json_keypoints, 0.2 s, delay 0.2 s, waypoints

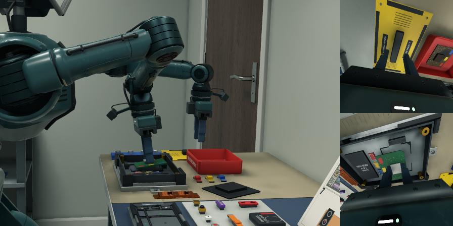R 367 40 47, 15 -5 -99, -1 100 -5, 25. L 566 260 62, -1 0 -100, 1 -100 0, 41. Base. Camera 160 -1318 371, 19 97 -14, 98 -19 3
{"right": {"points": [349.8, 45.6, 165.7, 367.5, 17.6, 48.2, 367.0, 62.3, 46.0]}, "left": {"points": [567.0, 259.9, 182.0, 566.0, 229.6, 61.9, 565.5, 290.4, 62.0]}, "base": [0.0, 0.0, 0.000]}

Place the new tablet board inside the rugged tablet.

{"right": {"points": [359.8, 55.1, 171.9, 359.5, 38.2, 51.9, 359.3, 71.9, 51.9]}, "left": {"points": [567.1, 259.8, 181.9, 566.1, 229.5, 61.9, 565.5, 290.3, 62.0]}, "base": [-0.1, -0.1, 0.000]}
